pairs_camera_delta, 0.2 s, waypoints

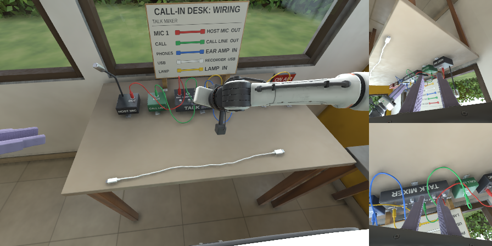R 58 -77 601, -24 -6 97, -95 -21 -24, 32. L -392 34 402, 48 -14 86, -81 -45 38, 32. Base. Head -6 50. Camera 524, 0 -64 -77

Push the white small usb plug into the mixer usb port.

R: position x=-22 y=+28 z=-25 rotation rx=-4.5 ry=-7.6 rz=+10.3 | L: position x=+0 y=+0 z=+0 rotation rx=+0.0 ry=-0.1 rz=+0.0 | base forward=+0 left=+0 turn_left=+0.0
